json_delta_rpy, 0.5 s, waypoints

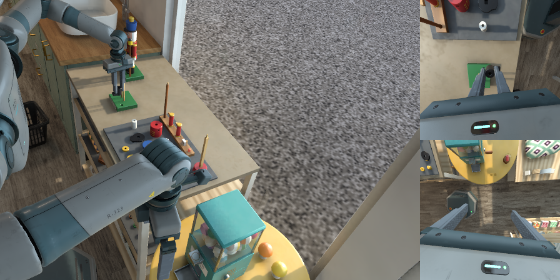R 408 -495 482, 0 0 -100, 0 -100 0, 128. L 477 543 156, 0 -1 -100, -93 -36 0, 26. Base. Camera 284 -872 1168, 35 66 -67, 93 -33 16

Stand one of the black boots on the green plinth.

{"right": {"position": {"x": 0.1, "y": 0.3, "z": 0.1}, "rotation": {"roll": 0.0, "pitch": -0.1, "yaw": 0.0}}, "left": {"position": {"x": 29.4, "y": 102.9, "z": 28.7}, "rotation": {"roll": 0.4, "pitch": -0.1, "yaw": 0.0}, "grip": 0.00}, "base": {"forward": 0.0, "left": -0.1, "turn_left": 0.0}}
